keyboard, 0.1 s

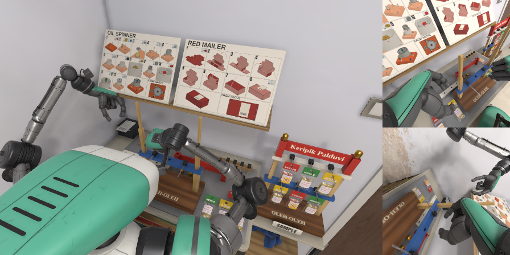R -103 526 572, 16 83 53, -94 -3 33, 16, tips 15 25 124, 15 68 125, 6 43 74, -10 40 66, -22 39 60. L -297 445 680, 26 91 -34, -61 -12 -78, 44, tips 15 -17 125, 23 -77 126, 6 -76 126, -10 -40 66, -21 -39 60. Base. Camera 841, 2 59 81, 100 -3 0

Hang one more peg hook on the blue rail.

R> d21 r6 s10 q1 L> x1
